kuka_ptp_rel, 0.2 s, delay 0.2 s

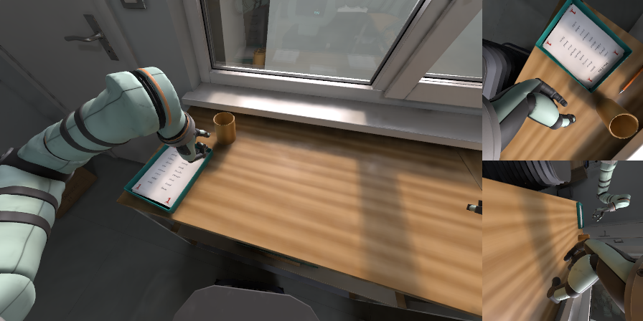R joints -19 71 49 110 146 -91 -71, 399 -461 113, 52 -1 -85, 2 100 0, 24, tips 13 14 91, 13 65 92, 5 37 62. L joints 77 57 -35 129 123 -132 -72, 505 138 153, 80 -28 -54, 51 -18 84, 11, tips 12 -23 105, 13 -55 105, 6 -36 63. Torso joints 120. Base. Head 6 36. Camera 234 8 451, 59 9 -80, 10 -99 -3

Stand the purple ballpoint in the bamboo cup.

R: PTP_REL {A1 -2.62, A2 -1.37, A3 2.14, A4 -1.66, A5 2.43, A6 -3.62, A7 -1.00}
R: GRIP(17.2)
R: SET_index({index_x 0.4, index_y -2.5, index_z -0.3})
L: GRIP(11.2)
